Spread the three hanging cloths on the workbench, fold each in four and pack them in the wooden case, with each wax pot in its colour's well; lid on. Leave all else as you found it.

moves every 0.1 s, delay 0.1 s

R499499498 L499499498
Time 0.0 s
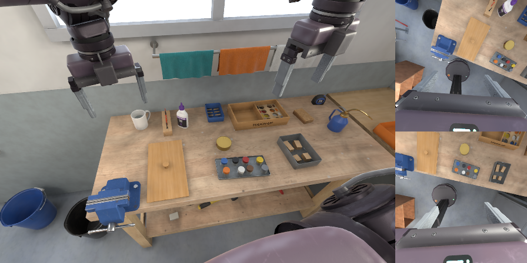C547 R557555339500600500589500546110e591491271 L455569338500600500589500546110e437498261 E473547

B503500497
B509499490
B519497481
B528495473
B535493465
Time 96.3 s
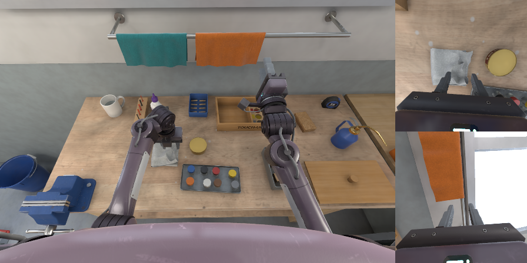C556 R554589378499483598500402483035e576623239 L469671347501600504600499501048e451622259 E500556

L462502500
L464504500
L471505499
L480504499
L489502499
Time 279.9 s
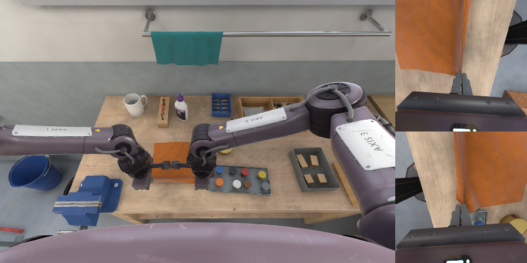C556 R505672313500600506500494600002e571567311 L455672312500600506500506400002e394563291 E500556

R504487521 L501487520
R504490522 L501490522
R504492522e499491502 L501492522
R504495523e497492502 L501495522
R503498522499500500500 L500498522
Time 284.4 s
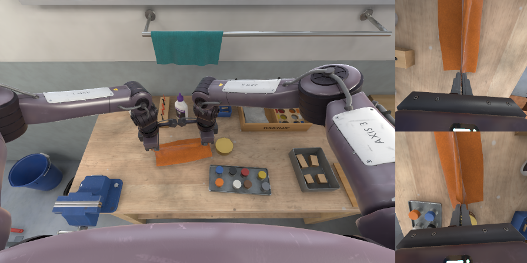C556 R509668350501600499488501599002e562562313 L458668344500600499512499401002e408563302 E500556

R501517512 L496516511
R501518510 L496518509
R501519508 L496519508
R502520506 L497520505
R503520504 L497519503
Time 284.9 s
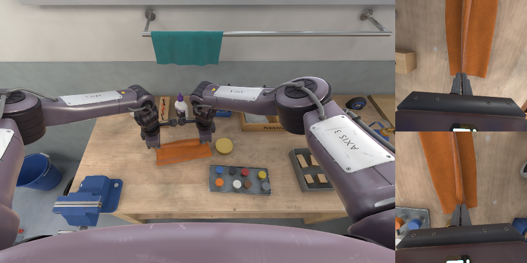C556 R508677356501600499488501599002e553569311 L457677350500600499512499401002e414568304 E500556

R503517501 L497516501
R503512500 L498512500
L498507498
R504502498
hold
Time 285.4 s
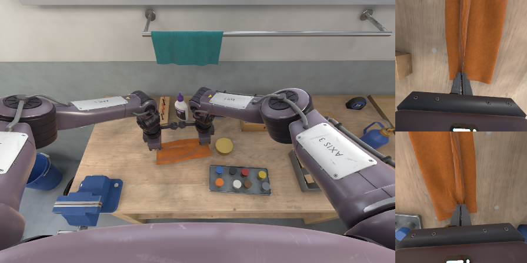C556 R508683358501600500488501599002e549573310 L457683351500600499512499401002e417571304 E500556

hold
R504500497500500500522 L498501498500499501522
R503499497
L498502498
L497502499500500501500
R503501499 L498502502
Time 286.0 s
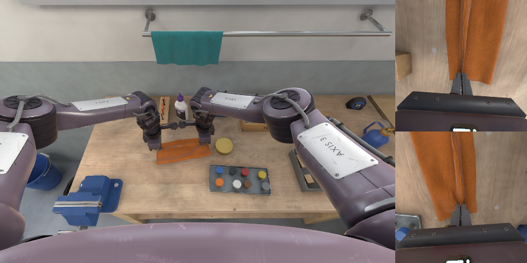C556 R508683358500600500488500599013e549572310 L456683351500600500513500401003e417572304 E500556

R501501501501500500500 L500501505
R500501503 L501500506
R500500504 L500500507
R500500504 L500499508e512499504
R501500504 L500499507
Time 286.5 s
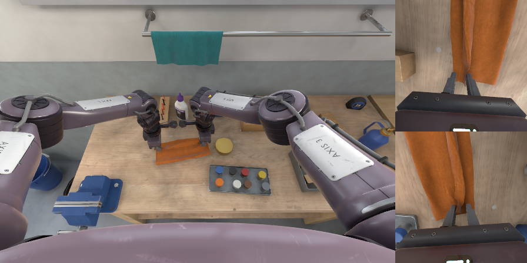C556 R508683360500600500488500599024e545574309 L456684355499600499513499401024e420572306 E500556

hold
R501499499
hold
hold
L500499499
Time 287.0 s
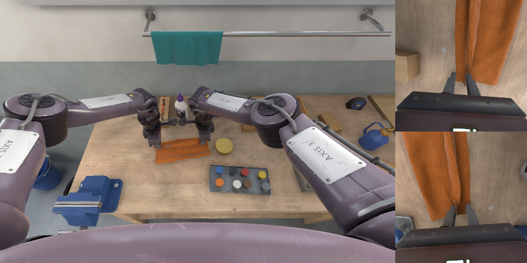C556 R507684362500600501488500599024e544575308 L456684356499600499513500401024e421572306 E500556

hold
R503498497
R503498496
hold
hold
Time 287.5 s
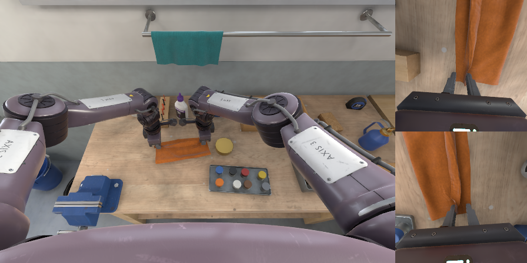C556 R508684361500600500488500599024e545574308 L456684357499600499513500401024e421572306 E500556

hold
hold
Re495507497
Re494512495
Re494513494
Re495511495
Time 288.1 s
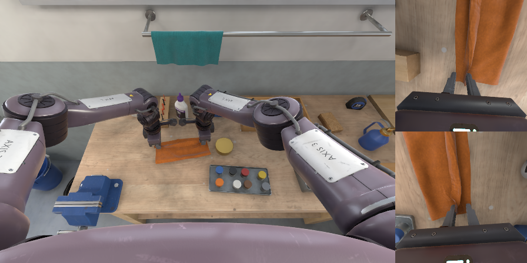C556 R508684362500600500488500599024e545578307 L456684357499600500513500401024e421572306 E500556

Re494510495
Re494510495
hold
Re496508496
Re497509496
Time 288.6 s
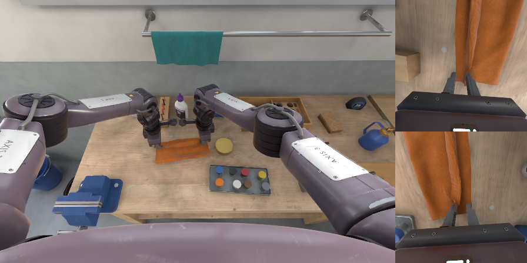C556 R508683362500600501487499599024e545582305 L456684357499600500513500401024e421572306 E500556

Re498509496
Re499508496
Re499508496
Re500508496
Re501509495
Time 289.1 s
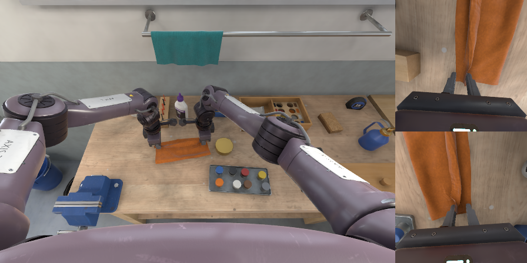C556 R508684361501600500487500599024e548587303 L456684357499600500513500401024e421572306 E500556

Re501510494
Re500510494
Re500511493
Re499512492
Re499512491
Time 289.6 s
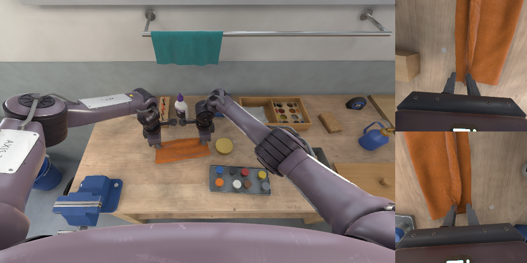C556 R508684361501600500488500599024e550595299 L456684357499600500513500401024e421572306 E500556

Re498512490
Re497511490
R501498500500498500500 L501497500501499500500
R500497502500497500500 L500496502501497499500
R500497505 L499496504
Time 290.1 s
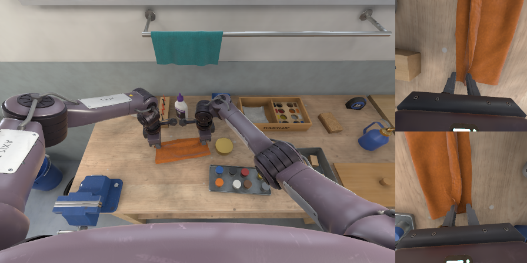C556 R508683362501600500485500599024e550599295 L456684358500600500515500401024e421572306 E500556

R500498506 L498498505
R501498508 L499499505
R501499507 L499499505
R500498507 L500499505
R501498507 L499499505
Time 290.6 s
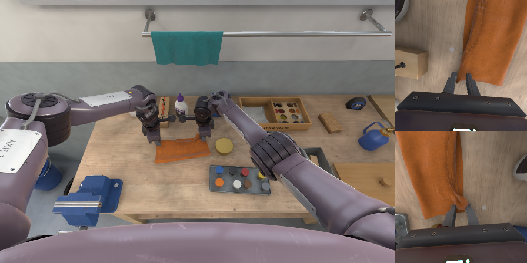C556 R508683367501600500485500599024e546594299 L455683361500600500516500401024e423572307 E500556

R501498507e489487507 L498499504
R500498506e490489505 L499499505
R501498506e489488505 L500498505
R501497506e488486506 L499498505
R501498506e488486505 L499498505
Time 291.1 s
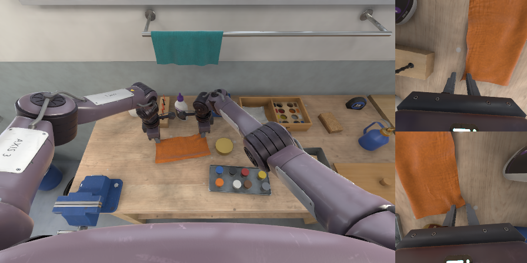C556 R507683372501600500485500599024e541587301 L454683365500600500516500401024e427572307 E500556

R500498506e488488503 L499498505
R501498504e491494500 L499498505
R502497501e495501497 L499498504
L500498501
R503497496
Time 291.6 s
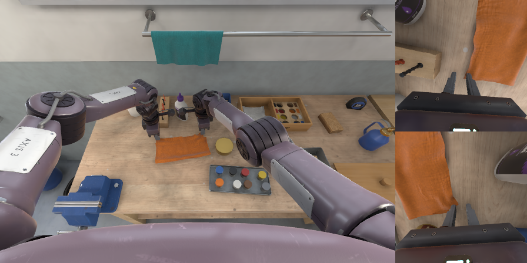C556 R507684376500600500485500599024e537585301 L453683368500600500516500401024e430573308 E500556

hold
L500499498
hold
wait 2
L501499496
hold
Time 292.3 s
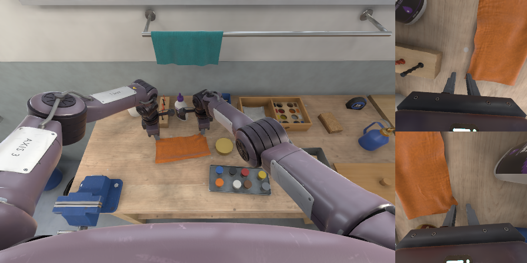C556 R507684376501600500485500599024e537585301 L453683368500600500516500401024e430573308 E500556

hold
R502494495500498501500e505507498 L500496498500501500500
R501492494500497502500e510514495 L501494497500503501500
R499490492499495504500e511516494 L502493496500505501500
R498489490499493505500e510513495 L503493494500506500500
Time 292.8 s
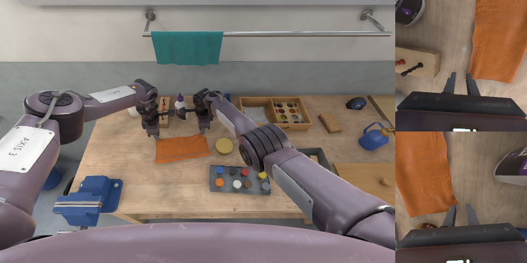C556 R506681375498600499480500598024e540591299 L453681367500600500511500401024e429571308 E500556

R496492489500495504500 L503495491500505500500
R495497488500498502500 L503498489
R494499490 L503500490
R496499493 L502500492
R498499495
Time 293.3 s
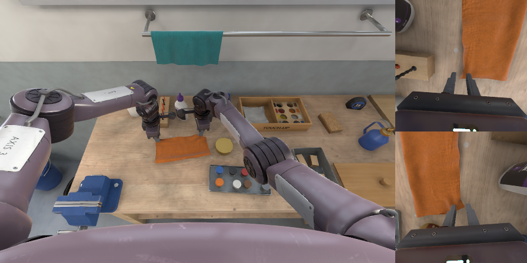C556 R503680372494600499476500597024e543597296 L455681363500600500507500400024e425570308 E500556

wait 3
L501499498
hold
hold
R501498497
hold
R501498497
hold
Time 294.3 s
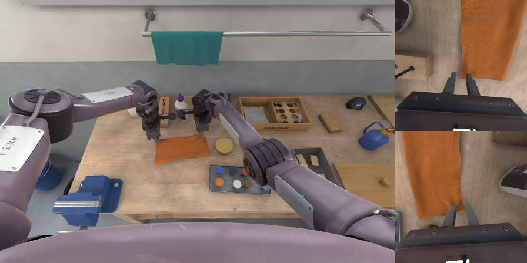C556 R503680371494600499476500597024e542597295 L455681363500600500507500400024e425570308 E500556

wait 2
Re498485511
Re498477517
R502498498e496475517
Re493475515
Re489473513
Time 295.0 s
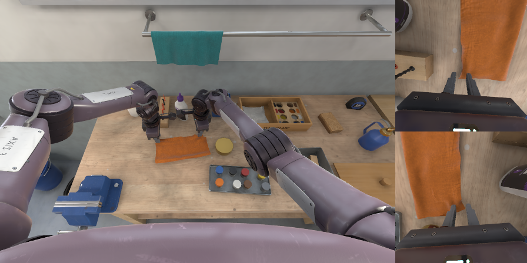C556 R503680371494600499476500597024e541588301 L455681363500600500507500400024e425570308 E500556

R501497497500499500500e486473511
R502497496e489482506
hold
hold
hold
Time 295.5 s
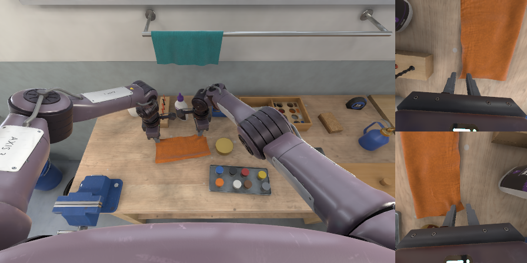C556 R503680371494600498475500597024e538580304 L455681363500600500507500400024e425570307 E500556

R502500495 L502501498
R501503495500501500500 L502504497
R501506495e502511495 L502506497
R501508494e502513494 L502507496
R501507495e501510495 L502507496
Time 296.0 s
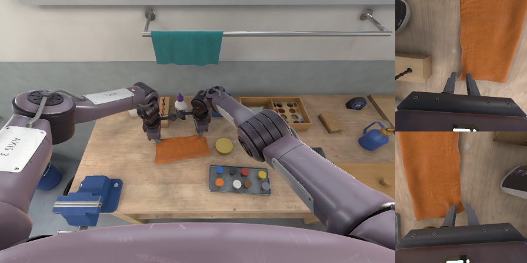C556 R502683371494600498476500597024e538584302 L455683363500600500507500400024e426572307 E500556

R501504495501500499500e500508496 L502505497
R501501495
hold
hold
R502501496500501501495 L501502498500500500495
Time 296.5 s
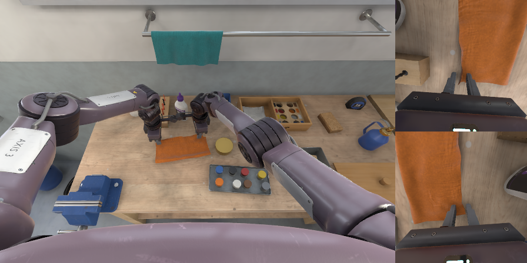C556 R502684371496600499476500597024e538586302 L455684363500600500507500400024e427573308 E500556

hold
R502501496500500500500
hold
R502501496500500500495 L501502498500500500495
L501502499500500500495
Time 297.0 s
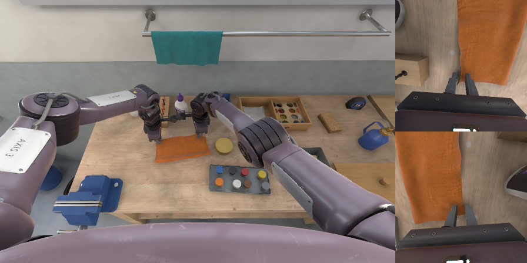C556 R502684371496600498476500597014e538586303 L455684363500600500507500400017e427573308 E500556

R502501497501500501496
L501502499501500500496
R502501497500500500497
L500502499500500500497
R502501496500500500497
